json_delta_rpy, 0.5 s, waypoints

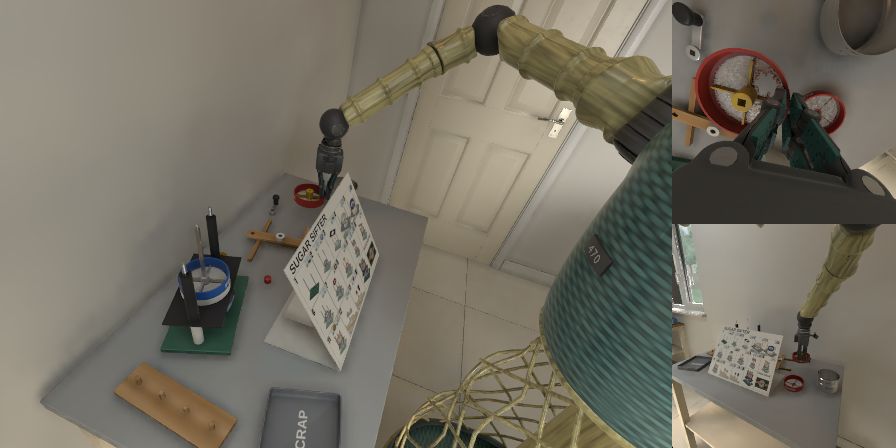R 687 -504 127, 0 1 -100, -96 -27 0, 7. Base. Camera 488 408 720, 12 -78 -61, -96 -26 14

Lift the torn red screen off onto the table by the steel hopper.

{"arm": {"position": {"x": -9.2, "y": -44.2, "z": -80.9}, "rotation": {"roll": -0.2, "pitch": -0.4, "yaw": 0.0}, "grip": 0.00}}
